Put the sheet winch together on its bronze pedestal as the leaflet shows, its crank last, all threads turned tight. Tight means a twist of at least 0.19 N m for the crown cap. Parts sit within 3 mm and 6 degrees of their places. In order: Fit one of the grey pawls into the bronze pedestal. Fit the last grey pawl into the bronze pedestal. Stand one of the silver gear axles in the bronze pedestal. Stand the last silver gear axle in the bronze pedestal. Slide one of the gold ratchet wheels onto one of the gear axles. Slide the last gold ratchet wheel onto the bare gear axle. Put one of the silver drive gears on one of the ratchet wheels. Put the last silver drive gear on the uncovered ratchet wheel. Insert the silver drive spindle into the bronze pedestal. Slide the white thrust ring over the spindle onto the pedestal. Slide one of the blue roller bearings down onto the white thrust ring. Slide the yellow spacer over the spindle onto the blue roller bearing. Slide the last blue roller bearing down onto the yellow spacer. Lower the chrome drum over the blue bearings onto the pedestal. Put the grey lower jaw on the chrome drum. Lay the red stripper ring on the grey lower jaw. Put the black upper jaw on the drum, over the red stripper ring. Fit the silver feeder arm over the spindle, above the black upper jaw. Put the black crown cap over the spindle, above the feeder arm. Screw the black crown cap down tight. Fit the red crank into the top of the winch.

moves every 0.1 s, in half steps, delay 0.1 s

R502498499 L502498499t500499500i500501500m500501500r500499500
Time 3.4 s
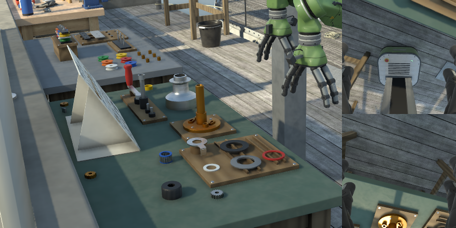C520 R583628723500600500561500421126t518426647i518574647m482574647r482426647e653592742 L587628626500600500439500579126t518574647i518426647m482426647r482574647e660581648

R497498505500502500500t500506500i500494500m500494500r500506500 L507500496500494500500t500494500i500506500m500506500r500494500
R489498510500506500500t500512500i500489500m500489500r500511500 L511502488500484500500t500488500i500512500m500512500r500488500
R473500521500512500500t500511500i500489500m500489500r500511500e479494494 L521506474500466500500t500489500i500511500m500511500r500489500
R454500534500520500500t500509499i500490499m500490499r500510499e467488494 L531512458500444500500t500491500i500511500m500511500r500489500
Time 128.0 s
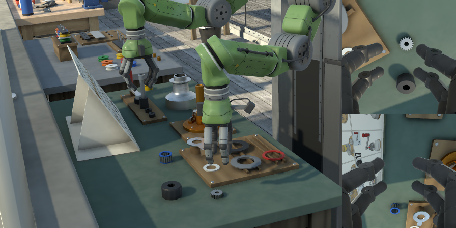C520 R466628681500600500592500538036t518474646i518525646m482526647r482474647e530581723 L519643569500600500479500402043t518529647i518471647m482471647r482529647e575594623

hold
hold
hold
hold
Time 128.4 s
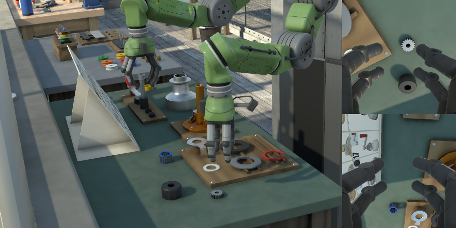C520 R467627681500600500593500538036t518474646i518525646m482526647r482474647e529581723 L521642570500600500479500402043t518529647i518471647m482471647r482529647e575594623

hold
hold
hold
hold
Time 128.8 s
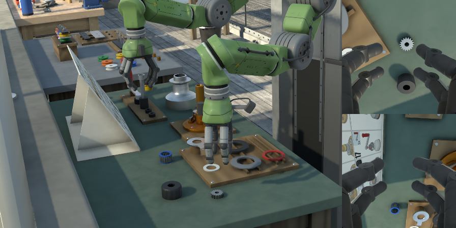C520 R466627681500600500592500538036t518474646i518525646m482526647r482474647e529581723 L520643570500600500479500402043t518529647i518471647m482471647r482529647e574594623

L504506499500504500500
L500520494500510500500
L500538487500520500500
L503552482500528500500
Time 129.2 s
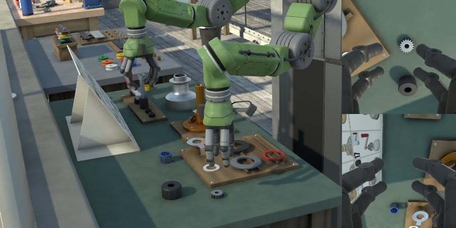C520 R466627681500600500593500538036t518474646i518525646m482526647r482474647e529581723 L520647569500600500472500404043t518529647i518471647m482471647r482529647e574593622

L506562479498534501500
L504558480499532503500
L504544486499524503500
L504526492498516501500
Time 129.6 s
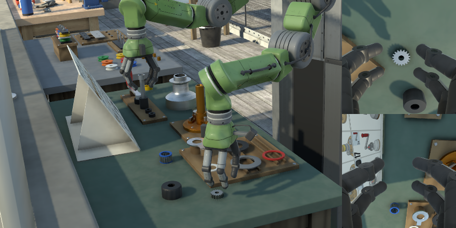C520 R466627681500600500593500538036t518474646i518525646m482526647r482474647e529581723 L520658564500600501452501412043t518529647i518471647m482471647r482529647e574592620

L503512497
hold
hold
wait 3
L501498504
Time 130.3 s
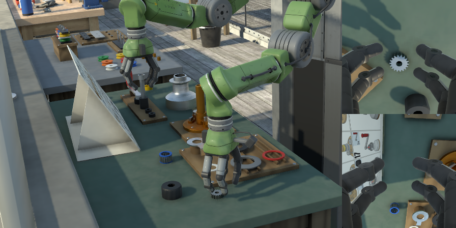C520 R466627681500600500593500538036t518474646i518525646m482526647r482474647e529581723 L520660564500600500449500414043t518529647i518471647m482471647r482529647e574592620

hold
hold
hold
L500514500
L500526500
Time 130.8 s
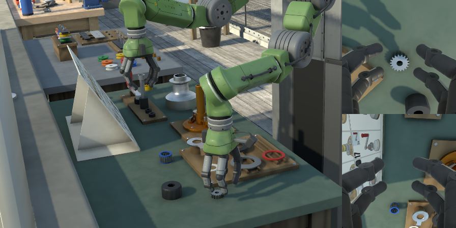C520 R466627681500600500593500538036t518474646i518525646m482526647r482474647e529581723 L520660564500600500449500414043t518529647i518471647m482471647r482529647e573592620

L500530500
L500524500
L501516502
hold
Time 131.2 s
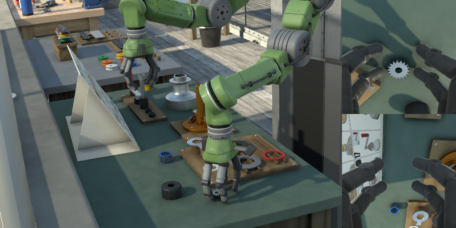C520 R466627681500600500593500538036t518474646i518525646m482526647r482474647e529581723 L520666564500600500449500414043t518529647i518471647m482471646r482529646e573590619

hold
Lt500497500i500502500m500502500r500498500
Lt500495500i500505500m500505500r500495500
Lt500495500
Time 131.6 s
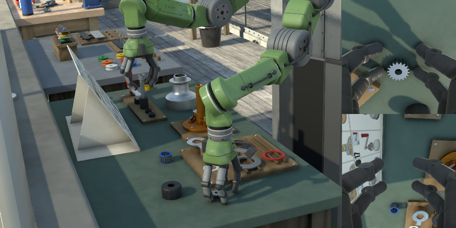C520 R466627681500600500592500538036t518474646i518525646m482526647r482474647e529581723 L520666564500600500449500414041t518528647i518471646m482471646r482529646e573590619

L503500503500502500500t500495500i500505500m500505500r500495500
Li500505500m500505500r500495500
Lt500498499i500503499m500503499r500497499
Lt500494498i500509498m500508498r500491498
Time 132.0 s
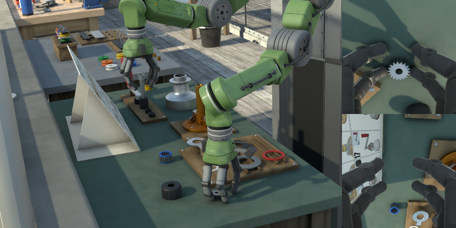C520 R466627681500600500593500538036t518474646i518525646m482526647r482474647e529581723 L520666564500600500448500414029t518522647i518477646m482477646r482524646e573591619

L503500501t500491497i500513496m500513496r500487496
Lt500492498
Lt500505502i500495502m500500501r500500501
hold
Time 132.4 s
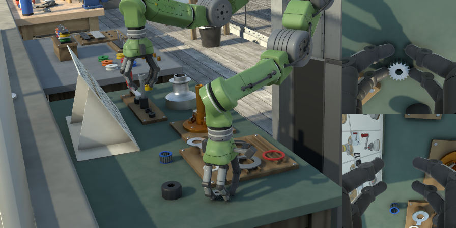C520 R466627681500600500593500538036t518474646i518525646m482526647r482474647e529581723 L520667564500600500448500414009t518514644i518489643m482479646r482522646e573591619

hold
hold
L503494501500498500500r500498500
L501484504500494500500
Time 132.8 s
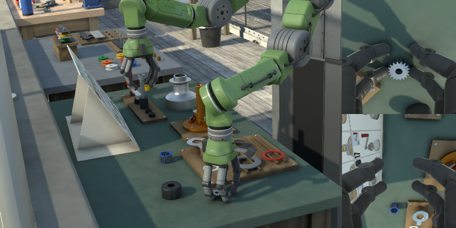C520 R466627681500600500593500538036t518474646i518525646m482526647r482474647e529581723 L520666564500600500449500414026t518522647i518479646m482478647r482523647e573591619

L500466513500482500500m500502500
L498450526500466500500
L497440543500442500500m500501500
L496436558500422500500
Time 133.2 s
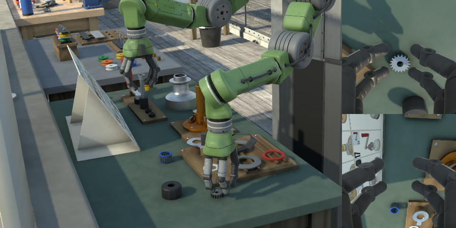C520 R466627681500600500592500538036t518474646i518525646m482526647r482474647e529581723 L520659567500600500465500406027t518522647i518479646m482479647r482521647e575594623

L495446567500408500500
L493460570502402499500r500501500
L496478564502408499500
L497490554502424499500
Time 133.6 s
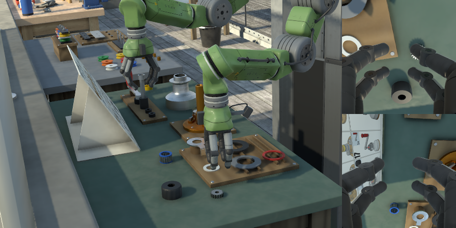C520 R466627681500600500593500538036t518474646i518525646m482526647r482474647e529581723 L519649580499600499529500404027t518522647i518479646m482479647r482521647e578599631

L497496537502446499500
L499498523502468499500
L499498511502484499500
hold
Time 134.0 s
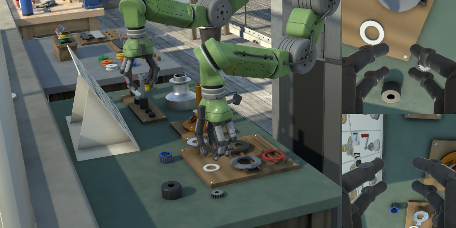C520 R466627681500600500593500538036t518474646i518525646m482526647r482474647e529581723 L518648587500600500560500420027t518522647i518479646m482479647r482522647e578600634

L503500501500500500500
hold
L503498501
L502498499500502500500t500503500i500497500m500497500r500502500
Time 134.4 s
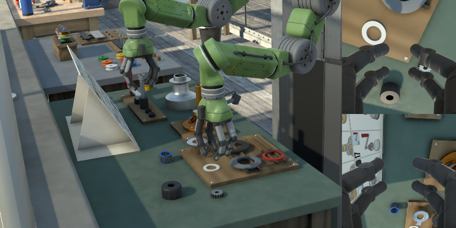C520 R466627681500600500593500538036t518474646i518525646m482526647r482474647e529581723 L518649588500600500560500420027t518522647i518479646m482479647r482522647e579600634

L503500495500508500500t500508500i500491500m500492500r500508500
L503504491500516500500r500507500
L504510480500532500500
L504516467500550500500i500498500
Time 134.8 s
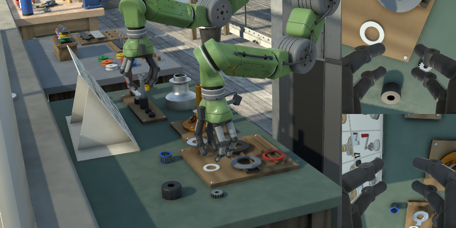C520 R466627681500600500593500538036t518474646i518525646m482526647r482474647e529581723 L518649586500600500553500415041t518529647i518472646m482472647r482528647e578599633

L506522454501568502500
L507526445501582502500
L508528441498588501500
L509528442498586501500
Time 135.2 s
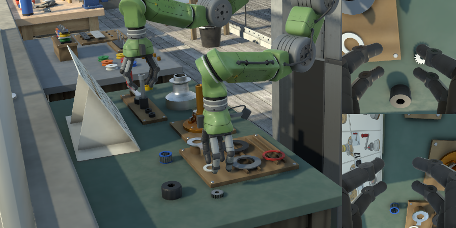C520 R466627681500600500593500538036t518474646i518525646m482526647r482474647e529581723 L519655576500600501505501400043t518530647i518471646m482471647r482529647e576596626

L509524449498576501500
L506518460499562503500
L504512473499542503500
L504506486498526501500
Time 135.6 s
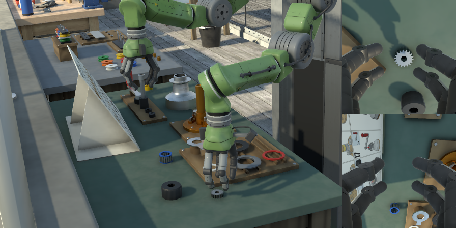C520 R466627681500600500593500538036t518474646i518525646m482526647r482474647e529581723 L520660566500600501455501410043t518530647i518471646m482471647r482529647e574592620

L502502493
hold
L503498501500500500500
hold
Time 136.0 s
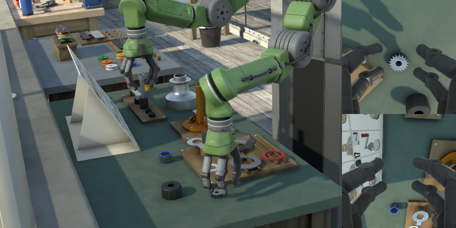C520 R466627681500600500593500538036t518474646i518525646m482526647r482474647e529581723 L520661564500600501448500414043t518530647i518471646m482471647r482529647e574591620

hold
L501512502
L501526502
L501530502
L501524502498500501500
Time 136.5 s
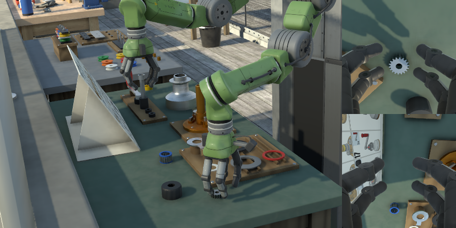C520 R466627681500600500593500538036t518474646i518525646m482526647r482474647e529581723 L520664564500600501449501414043t518530647i518471646m482471647r482529647e573591619

L501514504
hold
hold
Lt500497500i500502500m500503500r500497500
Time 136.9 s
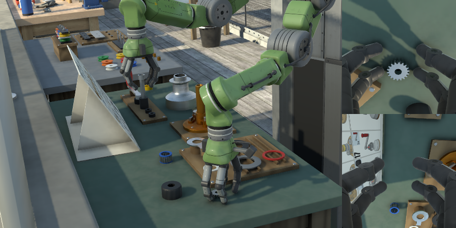C520 R466627681500600500592500538036t518474646i518525646m482526647r482474647e529581723 L520666564500600500449500414043t518530647i518471646m482471647r482529647e573591619

Lt500495500i500505500m500505500r500495500
Lt500495500r500495500
L503502501t500495500i500505500m500505500r500495500
Lt500495500i500505500m500505500r500495500
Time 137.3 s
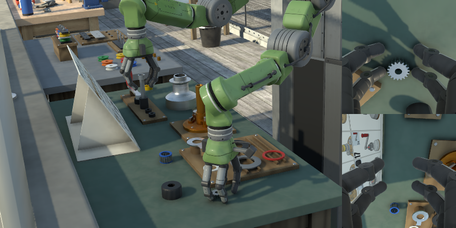C520 R466627681500600500593500538036t518474646i518525646m482526647r482474647e529581723 L520666564500600500449500414034t518525647i518475646m482475647r482525647e573591619

Lm500505500r500495500
Lt500497499i500504499m500505499r500495499
Lt500494498i500509497m500511497r500490497
Lt500490496i500514495m500516494r500484494
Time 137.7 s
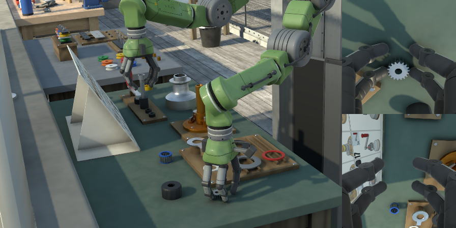C520 R466627681500600500593500538036t518474646i518525646m482526647r482474647e529581723 L520666564500600500449500414024t518520646i518480646m482477647r482522647e573591619

Li500513496m500517494r500484494
Lt500505502i500494503m500502501r500498501
hold
hold
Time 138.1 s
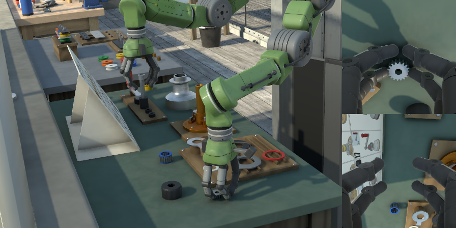C520 R466627681500600500593500538036t518474646i518525646m482526647r482474647e529581723 L520666564500600500449500414013t518515645i518487645m482478646r482522647e573591619

L503494503500498500500m500503500r500497500
L502486506500494500500
L497468509500482500500m500504499r500496499
L492450520500466500500m500505499r500495499
